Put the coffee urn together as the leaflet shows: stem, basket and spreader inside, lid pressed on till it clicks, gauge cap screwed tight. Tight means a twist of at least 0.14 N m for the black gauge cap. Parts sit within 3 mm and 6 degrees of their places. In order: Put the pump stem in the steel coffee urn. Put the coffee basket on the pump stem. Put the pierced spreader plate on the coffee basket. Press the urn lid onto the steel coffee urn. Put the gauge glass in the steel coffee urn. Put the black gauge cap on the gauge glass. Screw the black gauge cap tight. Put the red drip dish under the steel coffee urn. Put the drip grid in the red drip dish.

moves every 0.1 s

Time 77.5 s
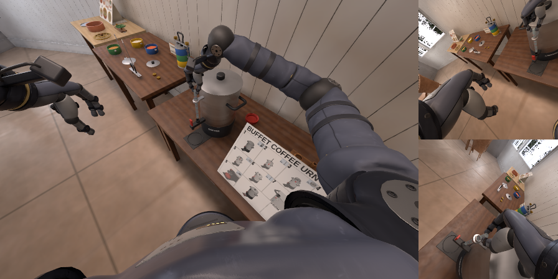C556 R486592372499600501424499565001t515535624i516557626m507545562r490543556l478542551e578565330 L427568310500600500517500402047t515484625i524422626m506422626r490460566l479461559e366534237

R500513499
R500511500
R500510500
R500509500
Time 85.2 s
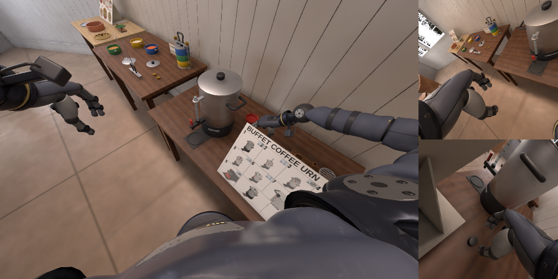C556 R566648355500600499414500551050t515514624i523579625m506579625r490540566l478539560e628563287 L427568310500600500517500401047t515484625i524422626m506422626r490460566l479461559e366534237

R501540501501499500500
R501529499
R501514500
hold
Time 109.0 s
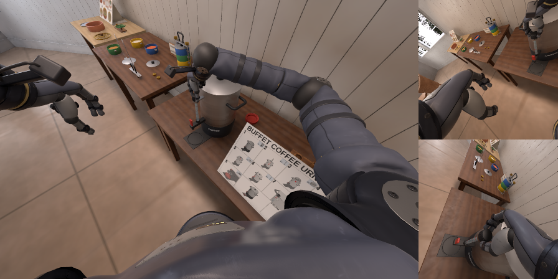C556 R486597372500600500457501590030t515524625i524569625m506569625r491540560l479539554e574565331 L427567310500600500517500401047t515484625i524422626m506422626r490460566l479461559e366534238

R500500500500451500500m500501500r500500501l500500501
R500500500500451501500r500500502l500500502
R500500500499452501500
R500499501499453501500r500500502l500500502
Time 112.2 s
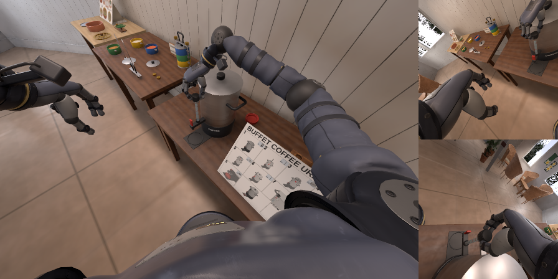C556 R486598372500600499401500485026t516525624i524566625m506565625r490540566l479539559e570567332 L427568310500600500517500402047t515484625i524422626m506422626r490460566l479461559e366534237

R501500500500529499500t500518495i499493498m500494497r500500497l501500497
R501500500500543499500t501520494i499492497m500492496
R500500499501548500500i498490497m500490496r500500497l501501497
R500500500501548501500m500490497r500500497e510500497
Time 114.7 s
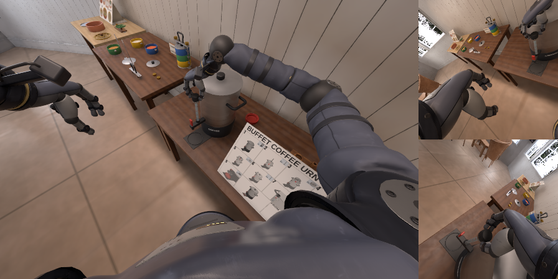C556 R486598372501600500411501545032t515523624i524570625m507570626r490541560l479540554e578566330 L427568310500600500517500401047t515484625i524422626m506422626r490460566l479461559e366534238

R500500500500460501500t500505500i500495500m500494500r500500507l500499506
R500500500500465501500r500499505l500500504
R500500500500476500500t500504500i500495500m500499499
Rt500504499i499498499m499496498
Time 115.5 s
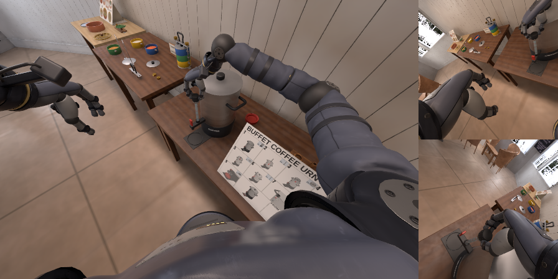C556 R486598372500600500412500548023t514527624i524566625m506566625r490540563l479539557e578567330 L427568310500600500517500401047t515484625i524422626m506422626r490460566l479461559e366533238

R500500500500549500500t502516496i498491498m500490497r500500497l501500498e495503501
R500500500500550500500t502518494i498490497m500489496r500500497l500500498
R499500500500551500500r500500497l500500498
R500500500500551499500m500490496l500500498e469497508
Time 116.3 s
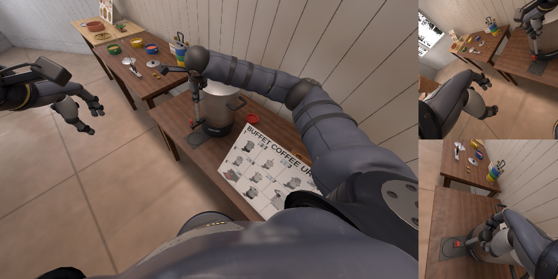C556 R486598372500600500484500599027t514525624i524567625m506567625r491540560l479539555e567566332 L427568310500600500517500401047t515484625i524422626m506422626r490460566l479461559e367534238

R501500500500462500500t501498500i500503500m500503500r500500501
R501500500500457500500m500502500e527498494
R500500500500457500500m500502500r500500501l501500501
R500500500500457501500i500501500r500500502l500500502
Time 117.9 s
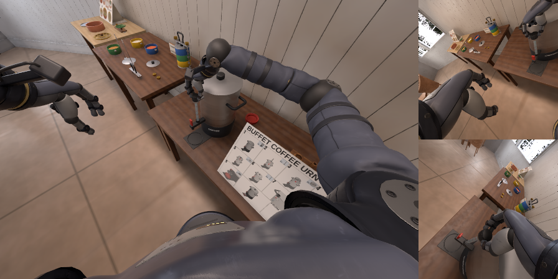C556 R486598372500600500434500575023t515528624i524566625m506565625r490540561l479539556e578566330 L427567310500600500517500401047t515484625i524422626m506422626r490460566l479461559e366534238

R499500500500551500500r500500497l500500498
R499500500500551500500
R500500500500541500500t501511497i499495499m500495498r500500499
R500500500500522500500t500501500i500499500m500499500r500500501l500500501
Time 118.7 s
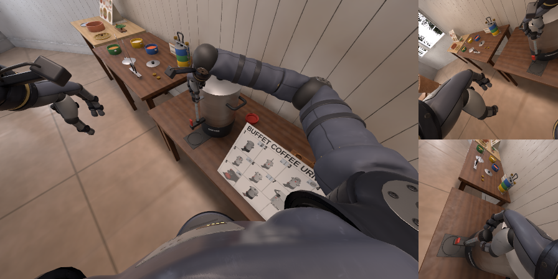C556 R486598372501600500457501590031t515524624i524570625m506569626r490540560l478539555e572565332 L427567310500600500517500401047t515484625i524422626m506422626r490460566l479461559e366533238

R501500500500456500500m500501500
R500500500500457501500m500501500r500500501l501500501
R500500500500457501500r500500503l500500502
R500500500500457501500r500501503l500500503
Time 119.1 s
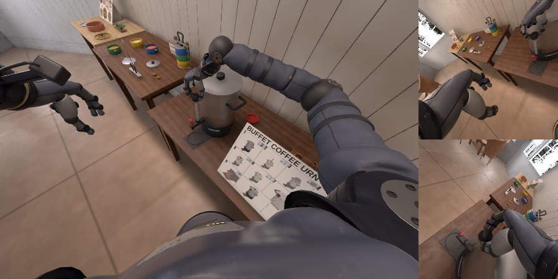C556 R486598372501600500416501554032t515524624i524570625m506570626r490540562l479539556e579565330 L427567310500600500517500401047t515484625i524422626m506422626r490460566l479461559e366534238

R500499501499459501500t500505500i500495500m500494499r500500504l500500504
R500500500499464501500
R500500500500473501500t500505500i500495500m500494500
Rt500504499i499499500m500499500
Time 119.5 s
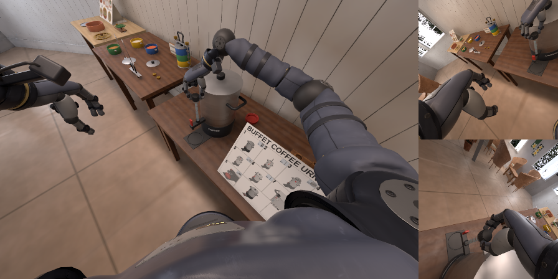C556 R486598372500600500400500506026t515526625i524566626m506566626r491540565l479539560e574566331 L427567310500600500517500402047t515484625i524422626m506422626r490460566l479461559e366533237

R500501500500507500500t501512497i499496499m500496498r500501498l500500498
R501501499500528499500t501519494i499492497m499493496r500500497l501500497e515494497
R501501499500542499500t502521493m499492496e514499496
R500500500500548500500i499490497m500490497r500500497l501501497
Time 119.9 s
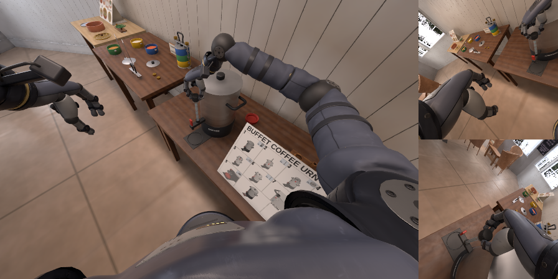C556 R486598372501600499411501545023t514529624i524566625m506566625r491540563l479539557e578566330 L427568310500600500517500401047t515484625i524422626m506422626r490460566l479461559e366534238

R499500500500549501500t503519495e498503500
R499500500501550500500m500490497r499500497l500500498
R499500500500551500500r499500497l500500498
R499500500500551500500
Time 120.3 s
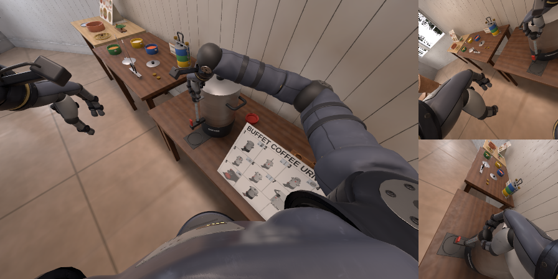C556 R486598372499600500464500593023t514528624i525565625m506565625r490540559l479540554e574567331 L427568310500600500517500401047t515484625i524422626m506422626r490460566l479461559e366534238

R500500501500543499500t503520494r500501497l500501498e469493508
R500500501500524499500
hold
Rt504520494r500501499l500501498
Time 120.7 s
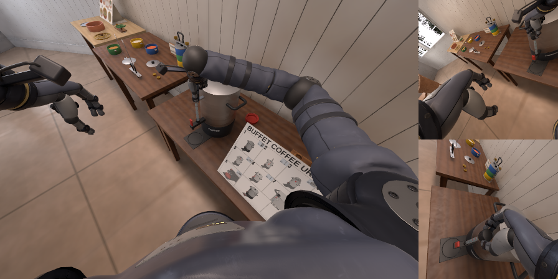C556 R486598372500600500493500600023t514528624i524565625m506565625r490541557l478541552e566565333 L427567310500600500517500401047t515484625i524422626m506422626r490460566l479461559e366534238

hold
Rt502513497i499495499m500494498l500500499
Rt500502500i500499500m500499500r500499500l500499501
R500500501500493500500t499499500i500501500m500501500
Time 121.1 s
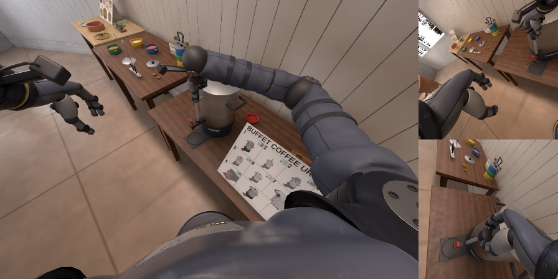C556 R486598372500600500492500600025t514526625i525566625m506566625r490541556l478541552e566565333 L427567310500600500517500401047t515484625i524422626m506422626r490460566l479461559e366534238

R500500500500477500500t500498500i500502500m500503500
R500501500500464500500t500498500i500504500m500504500
R501501500500458500500
R501500500500456501500i500501500
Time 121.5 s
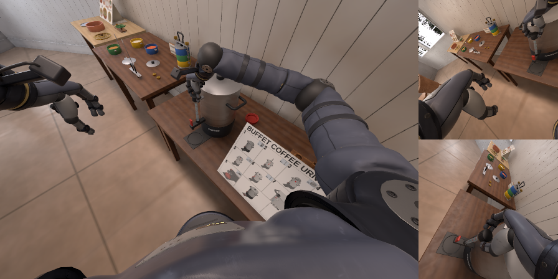C556 R486598372501600500444500583031t514524625i525569625m506570625r490541557l478541552e574566331 L427567310500600500517500401047t515484625i524422626m506422626r490460566l479461559e366534238

R500499500499456501500t500499500r500499502l501500502
R500500500499456501500i499500500r500501504l501500503
R500500500500456501500i499501500r500500505l500499503
R500500500500458501500t501507499i499496500m500495500r500500507l501498506e493499502
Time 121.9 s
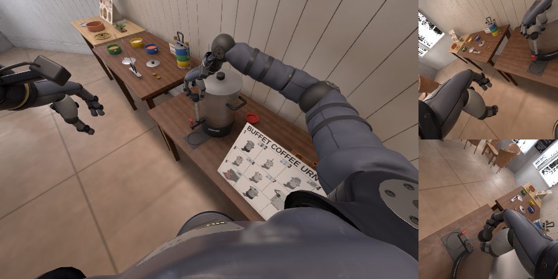C556 R486598372500600500406500533032t514523625i524569625m506570625r490540561l478540555e578567330 L427567310500600500517500401047t515484625i524422626m506422626r490460566l479461559e366534238

R499499500500463501500
R500499500500472500500t501506500i500496500m500495500
R500500499500486500500t500503499i500499499m500499499
R500500499500504500500t500511497i499495499m500496498r500500499l500501499
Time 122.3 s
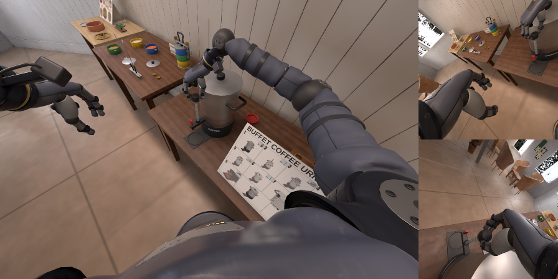C556 R486598372500600500400500502026t515526625i524567625m506566625r490540566l479539559e573566331 L427568310500600500517500401047t515484625i524422626m506422626r490460566l479461559e366534237

R500501499500527500500t501519494i499492497m500493496r500500497l500500497
R501500499500542500500t502521494i499491498m499492497l501500497e517502495
R500500499501548500500i499491498m499491497r500500497l501500497e509506496
R499500500500549500500r500500497l501501497
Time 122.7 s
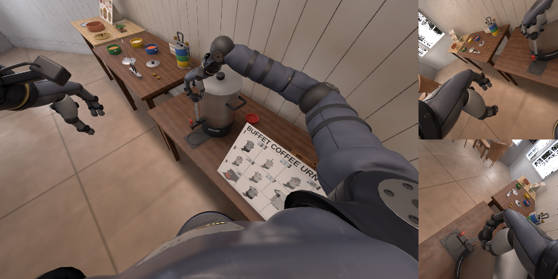C556 R486598372500600500418500558023t514528624i524567625m506566625r490540562l479539556e578568329 L427568310500600500517500402047t515484625i524422626m506422626r490460566l479461559e366534238

R499500500500550500500i499490497
R499500500500551499500r500500497l500500498
R499500500500552499500l500500498
R499500500501546499500r500501497e469494508
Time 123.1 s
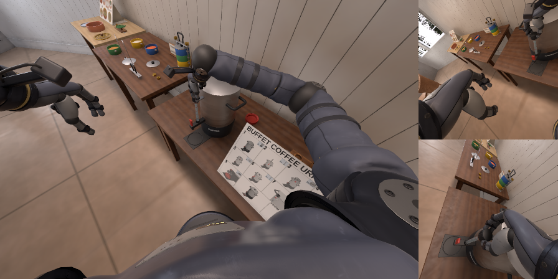C556 R486599372499600499470501595023t513528624i524566625m506566625r491540559l479539553e571568331 L427568310500600500517500401047t515484625i524422626m506422626r490460566l479461559e366534238

R499499500501527499500
Rt505520494l500501499
R500499501r499501499
hold
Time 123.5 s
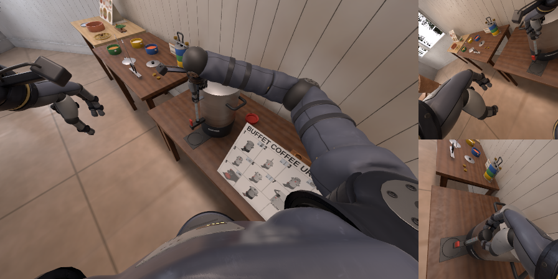C556 R486598372500600500493500600023t514528624i524566625m506565625r490541557l479541552e566566333 L427568310500600500517500401047t515484625i524422626m506422626r490460566l479461559e366534238

Rt503513497i499494499m500494498
Rt500503500i500499500m500499500r501500500
R499500501500494500500t499499500i500501500m500501500
R500500500500477500500t499498500i500502500m500503500
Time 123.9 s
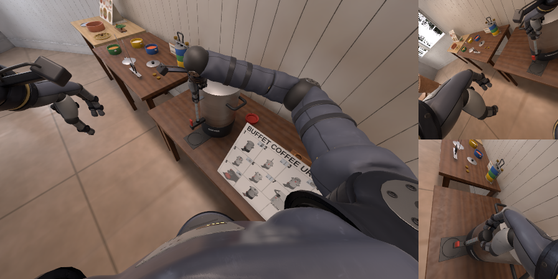C556 R486598372500600500486500599027t513525625i524567625m506567625r491542557l479541552e567566332 L427568310500600500517500401047t515484625i524422626m506422626r490460566l479461559e366534238

R501500500500462500500t500498500i500504500m500504500
R501500500500455500500i500502500e530499493
R501500500500453500500
R501500500500452501500r500499502l500499501
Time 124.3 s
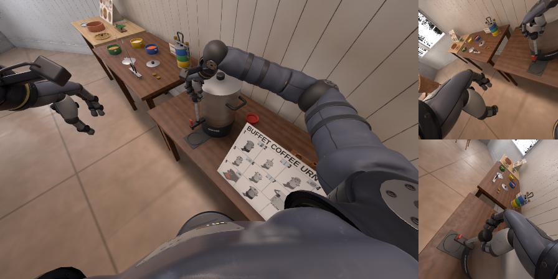C556 R486598372501600500429501570031t513524625i524569625m506570625r491541557l479541552e577566330 L427568310500600500517500401047t515484625i524422626m506422626r490460566l479461559e366534237

R500500500500454501500t502507500i499496500m501495500r499499509l500498508
R500500500500460501500
R500500500500470501500t501507500i500496500m500495500
Rt500508498i500497499m500497499
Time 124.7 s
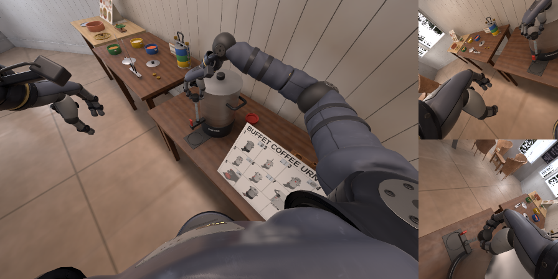C556 R486598372500600500403500526025t515526626i524567626m506566626r490540566l479539560e577567330 L427568310500600500517500402047t515484625i524422626m506422626r490460566l479461559e366534237

Rt501517495i499493498m500493497r500500498l500501498
R500500500499501500500t502526490i498488496m500489495r500500497l501500497
R499500500499506500500t502527490m499489495r500500497l501501497
R499500500500516500500t502527490i498486496m499488495r500500497l501501497
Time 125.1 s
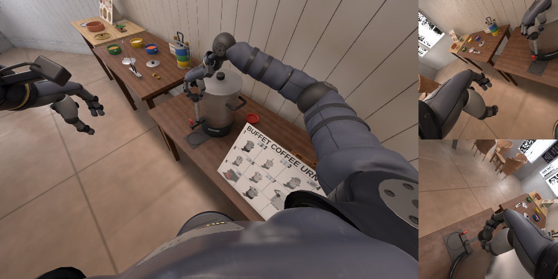C556 R486598372500600499405500532023t514528624i524566625m506566625r490540563l479539556e577567330 L427568310500600500517500401047t515484625i524422626m506422626r490460566l479461559e366534237

R500499500501526500500r500500497
R500499500500532500500r500500497l500500498
R499500500500534500500r500500497l500500498e500495501
R500500500500534500500
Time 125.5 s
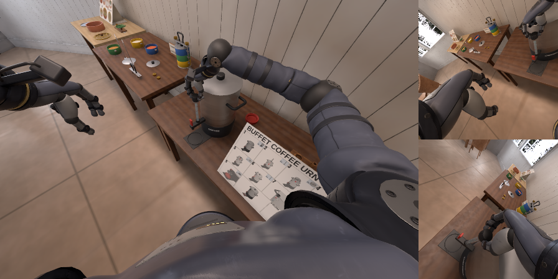C556 R486598372500600500425500566023t512528624i524565625m506566625r490540559l479540554e579566330 L427568310500600500517500401047t515484625i524422626m506422626r490460566l479461559e366534238

R500500501500534499500t506527490i498488496r500501497l500501498
R500500501500535499500
R500499501500535500500t510527491i498489497m500487495l500501498
R501499501500535500500
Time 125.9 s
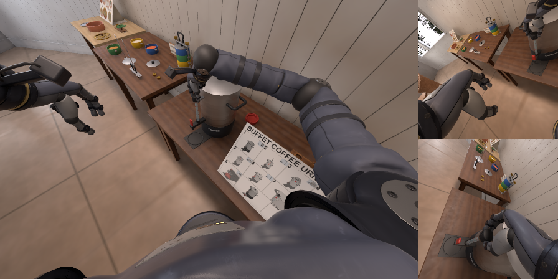C556 R486598372499600500471500596022t508529624i524564625m507566625r490541557l478541551e573566331 L427568310500600500517500401047t515484625i524422626m506422626r490460566l479461559e367534238

R501499502500531499500t513527491r499501499l500501499e478497505
R501499501500519499500
Rt515527491i497491497m498487495r500502499
Rt516526492
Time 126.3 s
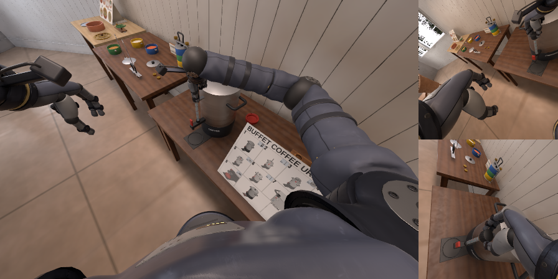C556 R486598372500600500493500600021t507529624i524563625m506566625r490543556l478542551e566565333 L427568310500600500517500401047t515484625i524422626m506422626r490460566l479461559e367534238

Rt517525492i497492498r500501500
R501500500500500500500
Rt518525491i498491497
hold
Rt518526491
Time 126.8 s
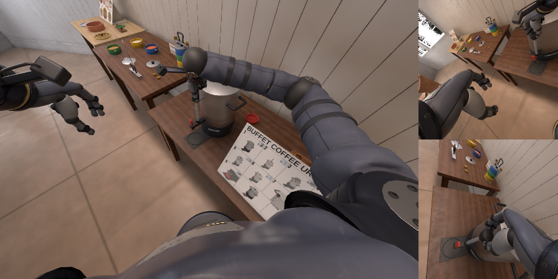C556 R485598372500600500492500600021t508529624i525564625m506566625r490543556l478542551e566565333 L427568310500600500517500401047t515484625i524422626m506422626r490460566l479461559e366534238

R500500500500500500500
hold
hold
hold
R501500501500502500500t512522493i497491497m500489496
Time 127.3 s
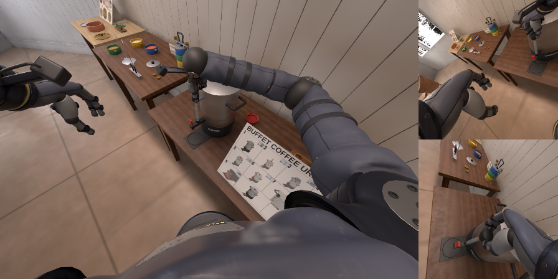C556 R485598372500600500491500600021t510529624i525564625m506567625r490543556l478542551e566565333 L427568310500600500517500401047t515484625i524422626m506422626r490460566l479461559e366534238

R502500502500499500500t506509498i499496499m500495498
R502500502499481500500t500499500i500501500m500501500
R502500501499461500500t500499500i500502500m500502500
R502500500500450500500t500498500i500504500m500504500
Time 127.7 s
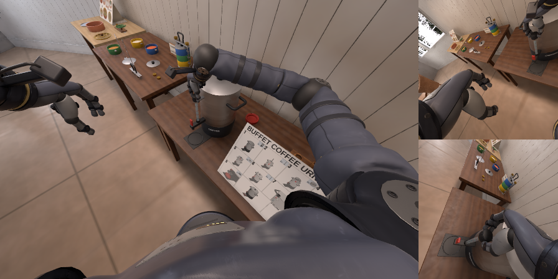C556 R486598372501600499456501590027t511526624i525566625m506568625r490543556l478542551e573566332 L427568310500600500517500401047t515484625i524422626m506422626r490460566l479461559e366534238

R501500500500449500500t504507499i498498500m500498499r500497510l501497509
R500499500500456501500t506517497i498492499m500492498r500497508l501497507
R499499499500466502500t506525492i497487497m500488496r500499503l501499503e507499498
R498500499500481501500t503527490i498485495m500489496r500500497l501501498
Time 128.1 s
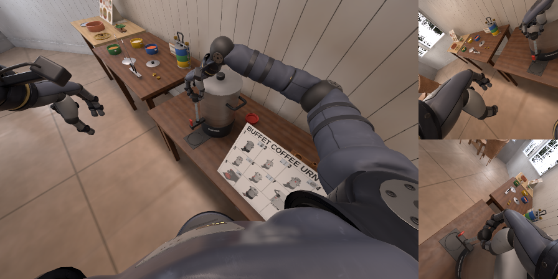C556 R486598372500600500414501552022t515529624i524568626m506564624r490541562l479539557e579566329 L427568310500600500517500401047t515484625i524422626m506422626r490460566l479461559e366534237

R498500499500494501500t501524492i498486496m500492497
R498499498500500501500t500526491i498485496m500492497r500500497l500500498
R498499498500504500500l500500498
R498500498500513500500t499526491r500501497l500500498
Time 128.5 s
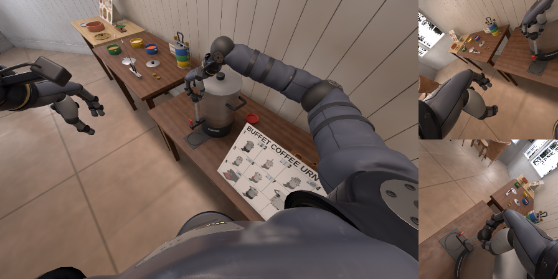C556 R486598372500600500416500554022t514529624i524567626m506564624r490541559l479540554e579566329 L427568310500600500517500401047t515484625i524422626m506422626r490460566l479461559e366534237

R498500498500523500500l500501498
R498500499500530500500
R498500499500534500500m500491496r500501498l500501499
R499500500500535500500
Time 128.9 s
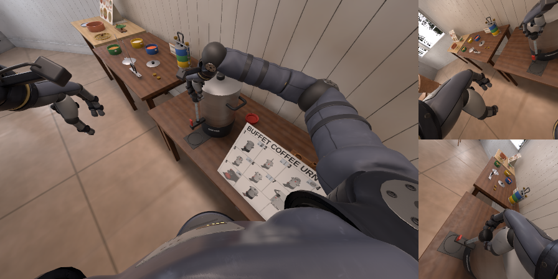C556 R486599372500600500447500585021t506530623i524565626m507566625r490542557l478541552e577566330 L427568310500600500517500401047t515484625i524422626m506422626r490460566l479461559e366534238

R500500501500535500500t509524492i498488496m499489496r500501499l500501499
R501499501500534499500e478496506
R501499500500532499500t515523493i498490497
R500499500501521499500
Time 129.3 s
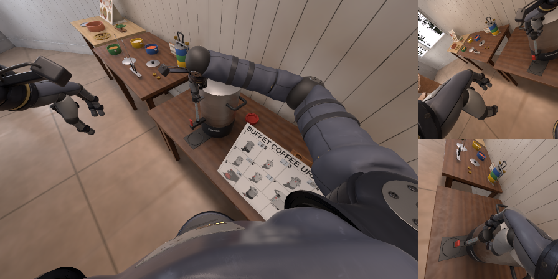C556 R486599372500600499487500599017t502532622i525564625m506564624r490542556l478542551e568565332 L427568310500600500517500401047t515484625i524422626m506422626r490460566l479461559e366534237

Rt517519495i497491497m500492497
Rt520518495r499501500
Ri497492497
R499500499t518517495m499495498
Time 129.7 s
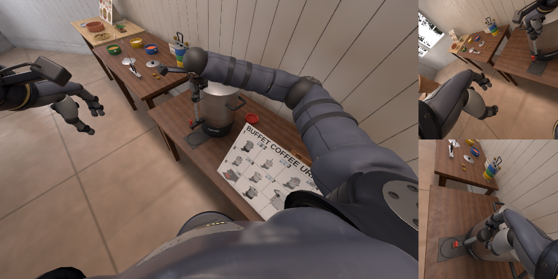C556 R486599372500600500494500600016t506532623i524565625m506561623r490543556l478542551e566565333 L427568310500600500517500401047t515484625i524422626m506422626r490460566l479461559e366534237

Ri498489497m500499500
hold
Rm500499500
Rt512514496i498490497
